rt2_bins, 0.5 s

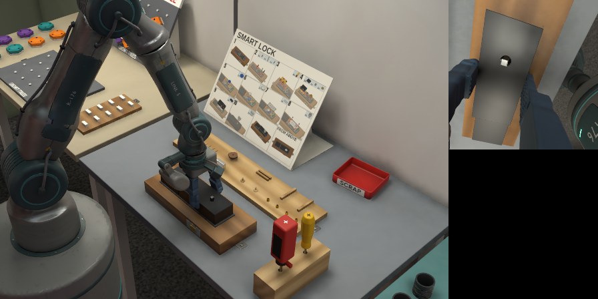R 374 -167 75, 0 0 -100, -98 19 0, 63. Camera -527 -959 1158, 63 49 -61, 61 -79 -1

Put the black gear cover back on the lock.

0 128 128 128 128 128 128 39
